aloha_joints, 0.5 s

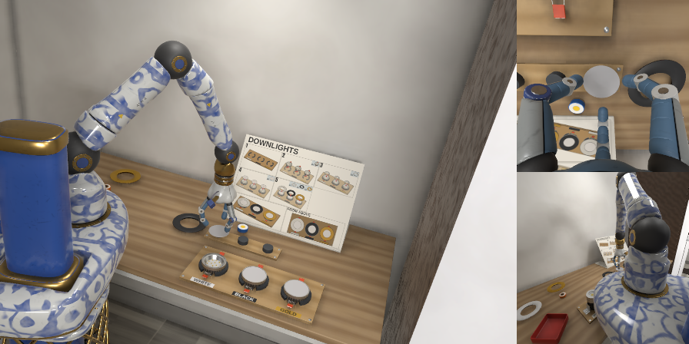R joints 54 41 -5 113 7 27 -108, 287 -357 54, 0 0 -100, 71 70 0, 66, tips 0 -41 146, 35 21 146, -35 21 146. Torso joints 591. Base. Camera -986 -443 899, 89 -1 -45, 5 -99 13
[0.936, 0.710, -0.082, 1.972, 0.116, 0.464, -1.878, 0.46, 0.000, -0.041, 0.146, 0.035, 0.021, 0.146, -0.035, 0.021, 0.146, 0.591, 0.000, 0.000, 0.000]

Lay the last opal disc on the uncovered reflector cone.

[0.944, 0.753, -0.073, 1.963, 0.118, 0.429, -1.881, 0.46, 0.000, -0.041, 0.146, 0.035, 0.020, 0.146, -0.035, 0.020, 0.147, 0.591, 0.000, 0.000, 0.000]
